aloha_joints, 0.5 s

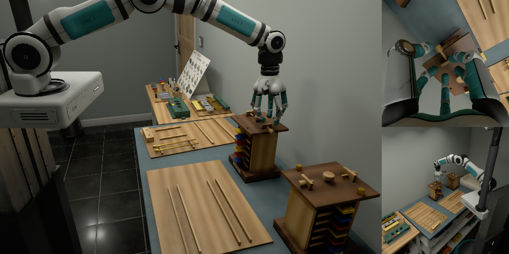R joints -12 59 57 -7 62 -90, 766 126 264, 6 -9 -99, -26 96 -11, 56, tips 0 -51 147, 23 -7 147, 17 23 147, -17 23 147, -23 -8 146. Torso joints 925. Base. Camera 520 -747 647, -3 90 -44, 100 3 -1
[-0.212, 1.035, 0.992, -0.118, 1.074, -1.574, 0.36, 0.000, -0.051, 0.147, 0.023, -0.007, 0.147, 0.017, 0.023, 0.147, -0.017, 0.023, 0.147, -0.023, -0.008, 0.146, 0.925, 0.000, 0.000, 0.000]

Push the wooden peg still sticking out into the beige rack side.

[-0.210, 1.057, 0.986, -0.117, 1.058, -1.587, 0.36, 0.000, -0.051, 0.147, 0.023, -0.008, 0.147, 0.017, 0.023, 0.148, -0.017, 0.023, 0.147, -0.023, -0.008, 0.146, 0.925, 0.000, 0.000, 0.000]
